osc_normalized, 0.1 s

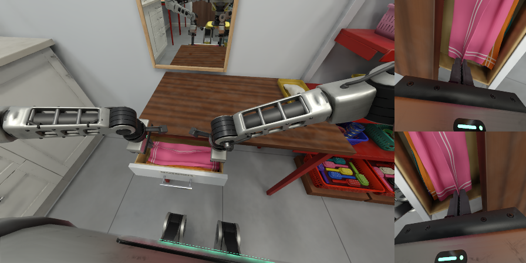R 395 -23 717, 29 1 -96, 96 2 29, 2. L 389 244 718, 29 4 -96, -96 -2 -29, 2. Base. Head 8 50. Camera 116 11 1164, 64 9 -77, 14 -99 0

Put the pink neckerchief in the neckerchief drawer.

[-0.050, -0.002, -0.018, -0.002, -0.025, 0.000, 1.00, -0.046, -0.001, -0.018, -0.002, -0.023, 0.000, 1.00, 0.000, 0.000, 0.000, 0.000, 0.000]
